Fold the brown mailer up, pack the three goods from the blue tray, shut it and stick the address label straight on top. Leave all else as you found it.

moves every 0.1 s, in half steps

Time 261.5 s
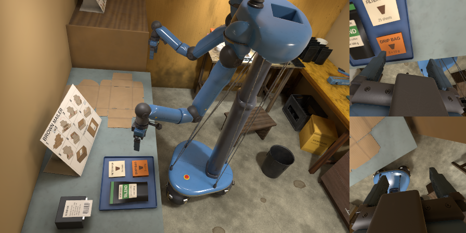C543 R494748670500600500521500598094e562712636 L491757461500600500521500598094e560723494

R500500500500500500491 L500500500500500500491
R503504487 L502502512500500503500
R510514468503498503472 L503508529497498505472
R518526443 L504516551498498504500
R523534421500496500471 L505520571501496502475
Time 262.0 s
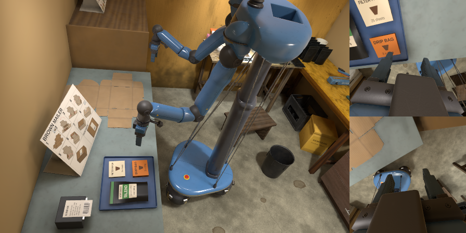C543 R496752660499600501520499598059e566716631 L492759470497600499520502598059e563725498

R525538409499496498500 L507524583502496499500
R527542404499496498475 L508526587502496496475
R527544402499496498500 L506526589502494496500
R526544403499494498477 L506526589502494499477
R526542406 L506526586502496499500
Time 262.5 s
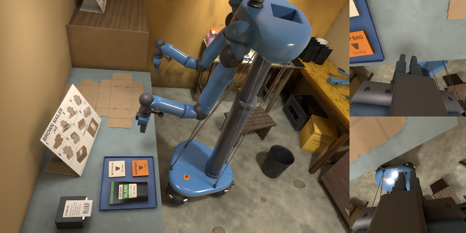C543 R504763634500600501515499599009e579723619 L494766494500600499515501599009e570727504

R527540407498496501487 L507524583502496499487
R521534422498496501500 L505520571
R515526443 L504516551501498502500
R509514467 L502508530
R505506488
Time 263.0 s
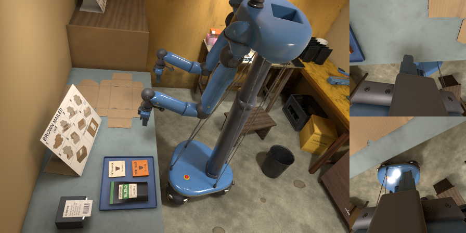C543 R508771618500600500513500599000e587725614 L494771508500600499513501599000e573727507

L500500503502500499500
hold
R500498500500498500500
B502497502
B507489507
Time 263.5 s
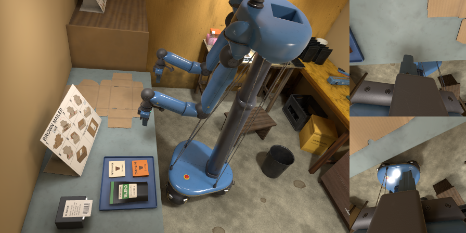C543 R508770618500600500512500599000e587726614 L494771508500600500512500599000e573727508

R498500501 B513478514
B520468520
B526459525
B530453529
B532449533
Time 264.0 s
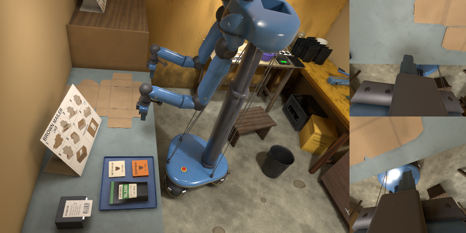C543 R494771631500600500503500600000e574726632 L490770521500600500503500600000e569727524

B534447535
B534448534
L500500497 B533450532
B529454530
B525460526
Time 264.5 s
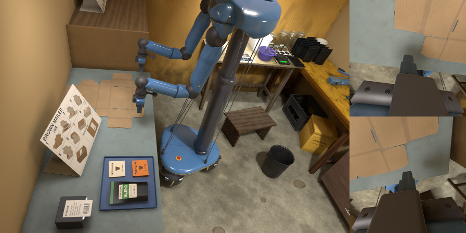C543 R472771646500600500490500600000e552726656 L483771535500600500491500600000e561727549

B520469520
B514478514
B507488508
hold
hold
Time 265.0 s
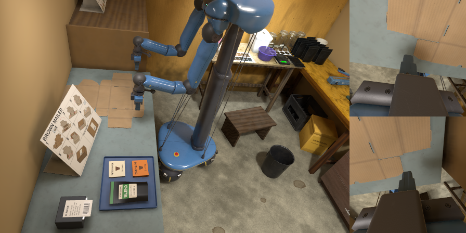C543 R466771650500600500487500599000e543726665 L480771539500600500487500599000e557727558

hold
hold
hold
hold
hold
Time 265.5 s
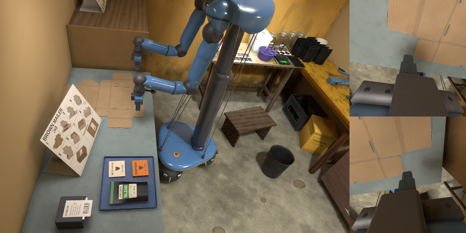C543 R466771650500600500487500599000e544726665 L480771539500600500487500599000e557727558

hold
hold
R502500499 L502500499
R500510500e500510500 L500510500e500510500
R498526501e500526500 L498526501e500526500
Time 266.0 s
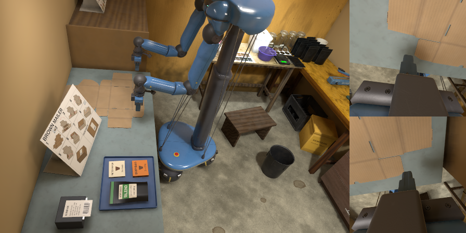C543 R466772649500600500487500599000e544726665 L481772539500600500487500599000e557728558

R500536500e500538500 L500534500e500538500
R500532500e500536500 L500532500e500536500
R500518500e500522500 L500520500e500522500
hold
hold
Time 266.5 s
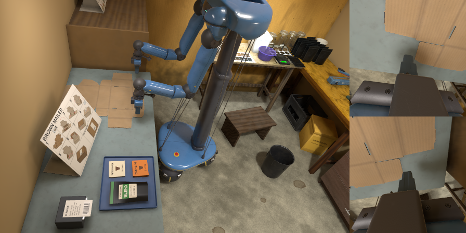C543 R466778649500600500487500599000e543733665 L481778539500600500487500599000e557735558

hold
hold
R503524503 L501524502
R502550506 L500548503
R503564503 L499562506
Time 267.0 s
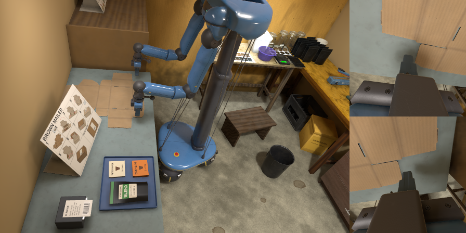C543 R466785650500600500487500599000e544733665 L480785540500600500487500599000e557735558

R502566499 L499564508
R503556495 L501556510
R504540492 L501540510
R501522494 L499520506
hold
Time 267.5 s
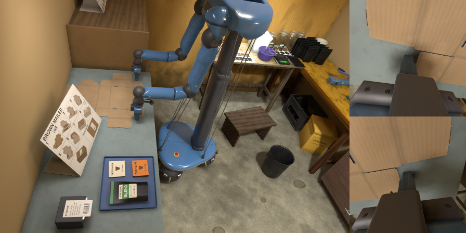C543 R467795649499600500487500599000e545733665 L480795541500600500487500599000e558735559

R500510497 L501508502
hold
L500508503
R501508492 L501506510
R502506483 L498504517
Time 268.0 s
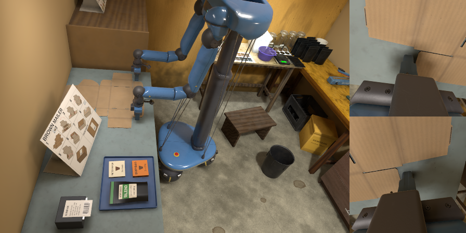C543 R467795649500600501487499599000e545733665 L480795542500600500487500599000e558735559

R502506477 L497504521
R502504480 L497502518
R501496486 L499494511
R501486489 L498484507
R501468486 L496468511
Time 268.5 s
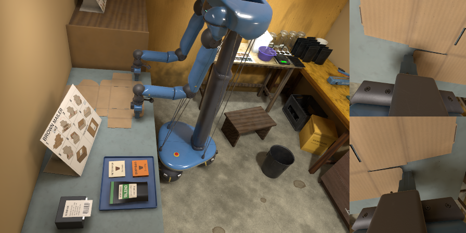C543 R467793646500600502487498599000e545733664 L480793544500600499487501599000e559735559

R503456482 L498456520
R504448471 L497448531
R505454465 L497454534
R501492486 L499494514
R499536514 L503538485
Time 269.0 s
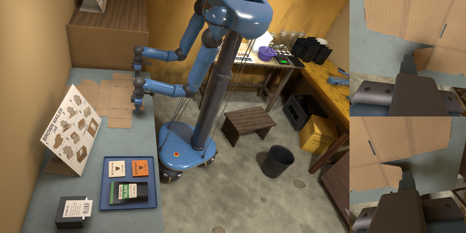C543 R467785643499600501487499599000e544733663 L479785547500600499487501599000e558735560

R496560527 L504562473
R498562523 L504562476
R501538507 L502538493
R502506490 L499506511
R502470477 L498468523
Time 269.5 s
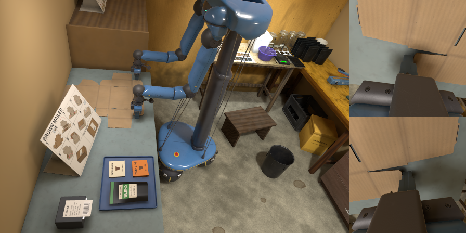C543 R467794646500600501487499599000e545733664 L480794545500600500487500599000e558735559

R504442471 L497442528
R505438456 L495440544
R508448444 L494448555
R507464434 L491462565
R506478430 L490478569
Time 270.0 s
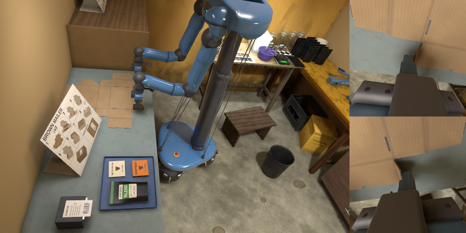C543 R469781632500600500487499599000e543733661 L478780558500600500487500599000e557735561

R509492433 L491492567
R509504435 L493506563
R508518441 L493520558
R506530448 L492530553
R505540456 L495540544
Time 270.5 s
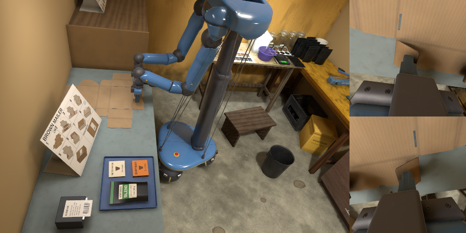C543 R471785616500600501487499599000e541731656 L476785574500600500487500599000e555734563

R505544465 L495544535
R504542476 L498542523
R503534487 L499534514
R501518494 L499518506
hold
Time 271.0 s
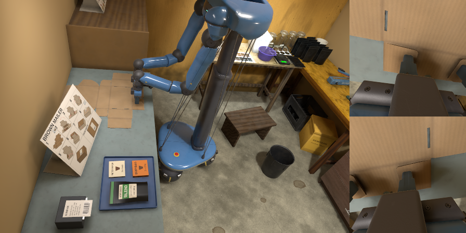C543 R471792612499600501487499599000e539730653 L475792579500600499487500599000e554734564

hold
R521510501499500498500 L521508506
R544510503 L543508508
R559510505 L557510509
R558510507 L557510509
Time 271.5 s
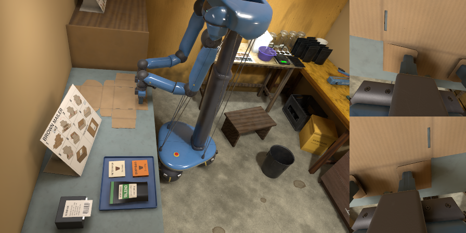C543 R479792613499600500487500599000e545733656 L483792580499600500487500599000e561735563

R556510505 L556508508
R554510505 L553508508
R554510505 L553508508
R550506507 L549504506
R533484514 L535482495
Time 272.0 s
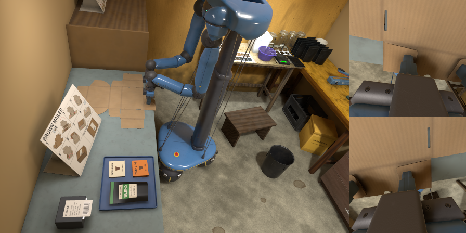C543 R493792615499600500487500599000e556735662 L497792581500600500487500599000e573736561

R510456528 L518456477
R495438554 L509438445
R488440580 L507440421
R474462587 L495462410
R454486582 L474486410
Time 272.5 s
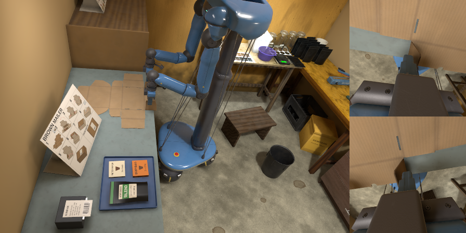C543 R489779632500600499487501599000e560736666 L497779563500600501487499599000e576736561

R427502569 L444502417
R403510552 L417510426
R387514537 L401514437
R384516526 L396518446
R387520521 L396522454
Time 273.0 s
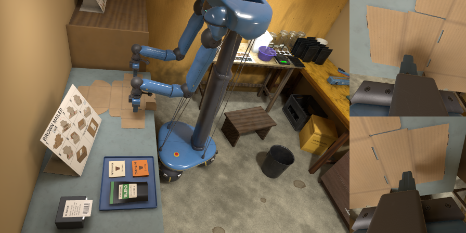C543 R461783643501600500487500599000e541732663 L474783546501600501487499599000e554734559

R392526517 L397524458
R398534512 L402532464
R406538508 L412540472
R427534503 L431536480
R450526500 L453526487
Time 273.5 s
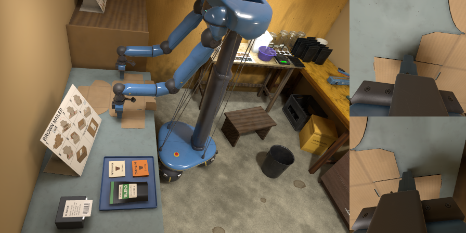C543 R437792645501600500487500599000e516721660 L451792538501600500487500599000e530726553

R474512501 L478512495
L494502499
hold
R503500500
hold
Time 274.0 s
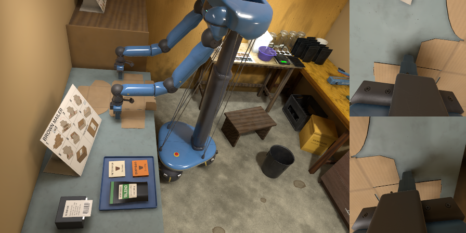C543 R436793646500600500487500599000e513718660 L449793537500600500487500599000e527724553

hold
hold
R500500500 L500500500
L500500500
hold
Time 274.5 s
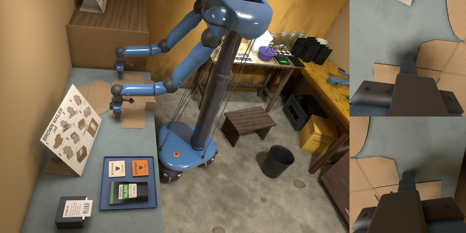C543 R435793645500600500487500599000e513718660 L449793537500600500487500599000e527724553

hold
R497510490 L492510509
R493518480 L488518517
R495512478 L490512519
R497504481 L494502515
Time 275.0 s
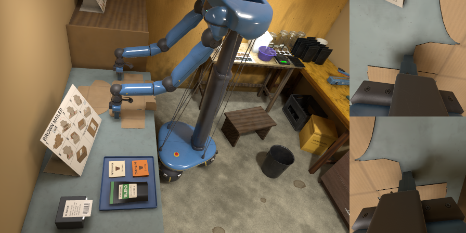C543 R435795643500600500487500599000e510716658 L447795540500600500487500599000e525723554

R500496487 L496496511
R501486489 L498484510
R501470486 L497468513
R503456479 L500456518
R506448469 L499448530
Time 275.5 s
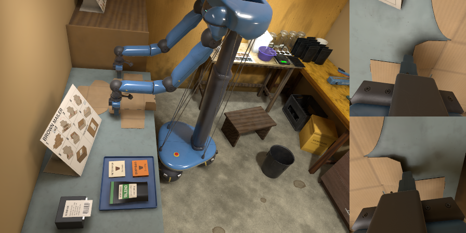C543 R434788640500600501487499599000e512718657 L447787542500600499487501599000e525724554

R506454466 L498456535
R504494486 L499496514
R499538514 L503540485
R498564525 L504564473
R498564523 L505564478
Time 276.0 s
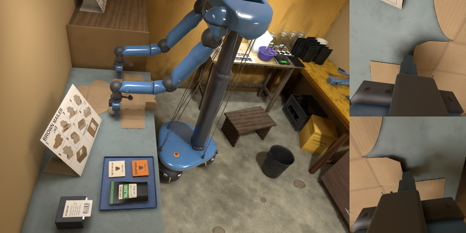C543 R434792642500600501487499599000e511717658 L447792540500600500487500599000e525724554

R501538507 L502538496
R502504490 L501504510
R505470478 L498470523
R504444471 L496444529
R507440455 L495438544
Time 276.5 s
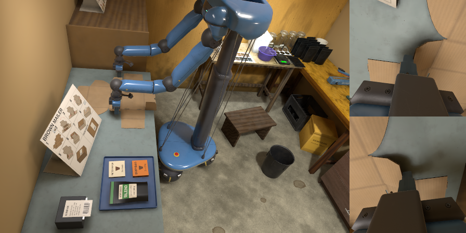C543 R435787638499600500487500599000e512717657 L446787544500600500487500599000e525724555

R508450444 L495448556
R509464435 L493464566
R509478430 L492480569
R508492431 L491494567
R509506435 L493506563
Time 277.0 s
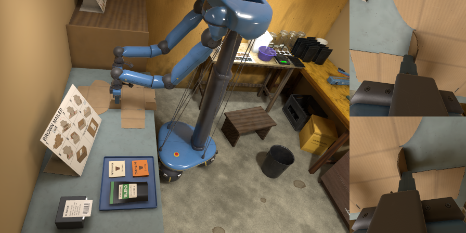C543 R437781621500600500487500599000e512716650 L444780562500600500487500599000e524724561

R509520443 L493518558
R506530448 L492530553
R505538456 L493538545
R505542465 L497544534
R504542476 L498542523
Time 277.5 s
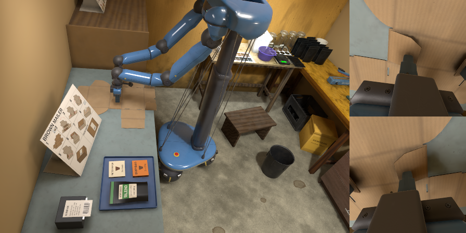C543 R439790609500600500487500599000e509711642 L443790574500600500487500599000e522722566

R501528489 L499530511
R499492506 L501492494
R496458524 L504456476
R494440555 L508438447
R491438580500496500510 L513440422500502500500
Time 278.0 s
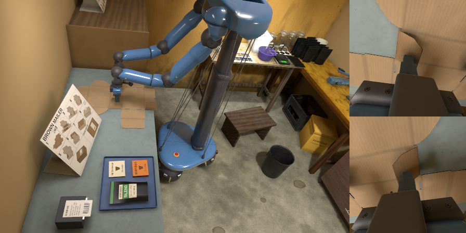C543 R438783616500600500487500599000e511714645 L444783566500600500487500599000e523723564

R491450589501478502500 L523460415500510500500
R491464583505458503524 L537482425500520500500
R494472555508436504500 L562496459499542498500
R494472524509420505536 L580500496499562498500
R494474508509414508500 L585504530498572501500
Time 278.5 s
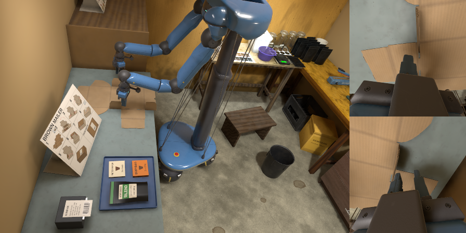C543 R435774630495600503438494578036e514718653 L459779555500600500525500597000e536729559

R494478502509414508521 L576508557500576500500
R492486499509414508500 L550510573499576498500
R487494497508414506519 L521512584500576500500
R484504493508414506500 L503516594500576500500
R483510486508414506512 L497522599499574498500
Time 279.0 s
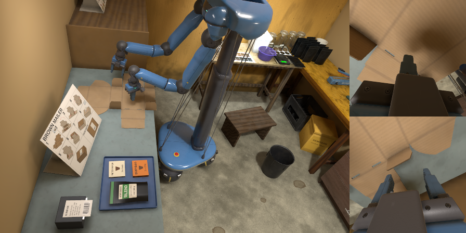C543 R432772629485599502401484507075e517720653 L468783578500600499583501556000e547733565

R486514480508416506500 L494526596502570499500
R489516481508422506500 L491528586502562499500
R493516482505438506500 L493526563500548500500
R497516487504458505500 L496522542501532502500
R499510493503478503500 L498514520503516500500
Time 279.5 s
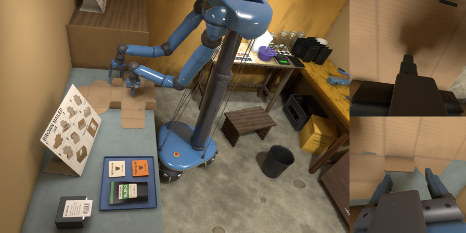C543 R430776625480598497414481452076e517720653 L466790596500600500599500514000e542731571

L499504506
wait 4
R501498502 L500498500
R501498502
hold
hold
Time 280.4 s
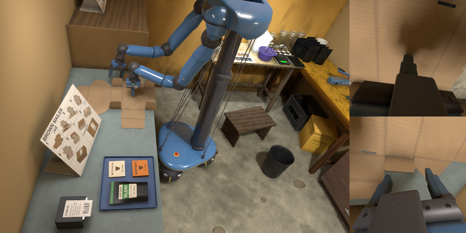C543 R430776625479598497415481451076e518721653 L466790596500600500599500513000e542731571

R501512502 L501510502
R503526503 L503520503
R503538503 L504520502
R503540500 L503516500
R506534501 L500514500
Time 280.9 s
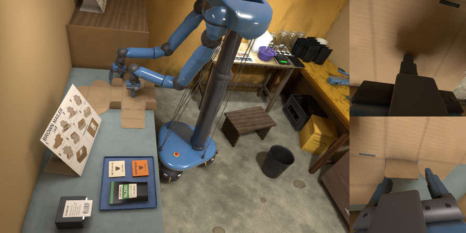C543 R430784625480598497415481451076e518721653 L466794596500600500599500513000e542731571

R508524501 L500512500
R514512501 L504512499
R517504502 L507516499
R517494502500500497500
R521486503501500494500 L506518498
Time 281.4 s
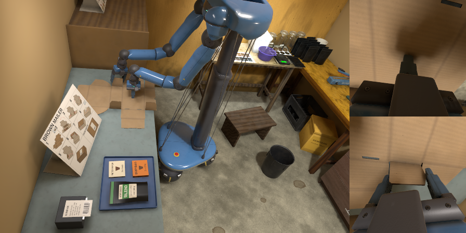C543 R433786626479598497415480451077e521723654 L466794596499600500599501513000e542731571

R529476504501500489500 L506518498
R538470505503498485500
R548468507503498485500
R555470506502500483500
R560478507502500480500
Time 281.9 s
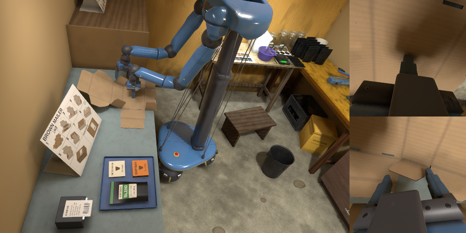C543 R443777627488599498413489451078e525725655 L467794596500600500599500513000e542731571

R565486509504498476500
R565496509505496475500
R562506508504496476500
R553516508504496476500
R543522508503494479500
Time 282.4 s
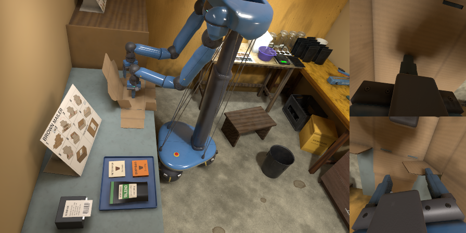C543 R458773629504600500414503449076e529727656 L467794596499600500599501513000e542731571

R532528507503494482500
R524530506503494487500
R517530504502496490500
R510528502 L503514497
R504524502504500492500 L503494500
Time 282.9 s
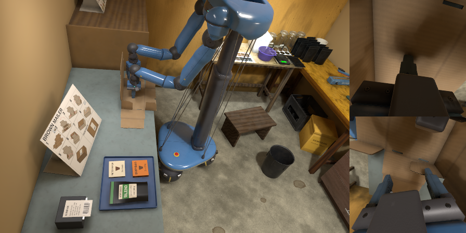C543 R464774630509600500416507446075e532729657 L467794596499600500599501513000e542731571

L511474507
L536464522
L572472536
L596486550
L606496558
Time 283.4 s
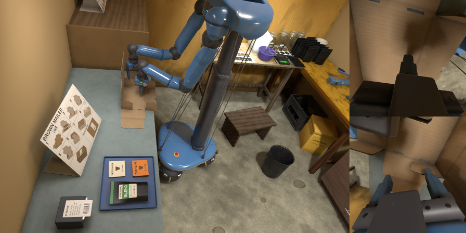C543 R464775630509600500416508446075e532729657 L482787604499600500599501513000e554734569

L607502557
L608506551
L596514540
L578524528
L544534515
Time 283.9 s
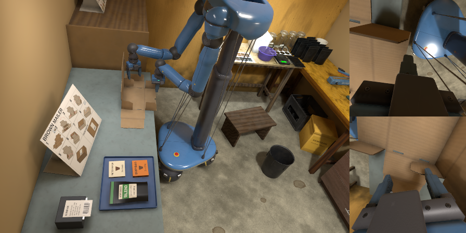C543 R464775630509600500416508446075e532729657 L510790616499600500599501513000e569736563

L512538505
L497528500
hold
hold
hold
hold
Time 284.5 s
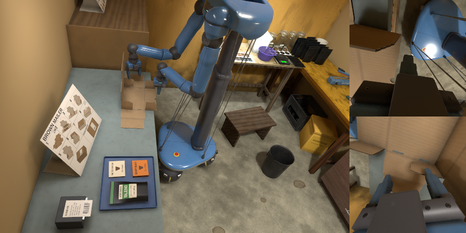C543 R464775630509600500416508446075e532729657 L512795617500600500599500513000e570736562

L494502499
L490504501
hold
hold
L494502499
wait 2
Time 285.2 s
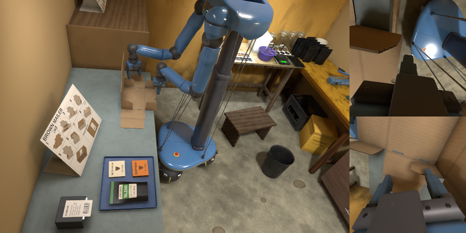C543 R464775630509600500416508446075e532729657 L511795617500600500599500513000e569736562

R504522502502502493500 L496506498
R515522503502504493500 L499516496500502500500
R518520503 L496518495500504500500
L492512496
L489504499
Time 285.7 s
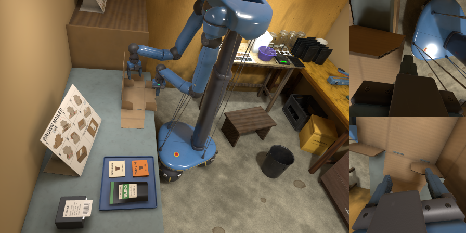C543 R465775630508600499415506448077e534730658 L510798616500600500599500511000e569736562

L487502500
L484500500
L483500498
L480494498
L482482500
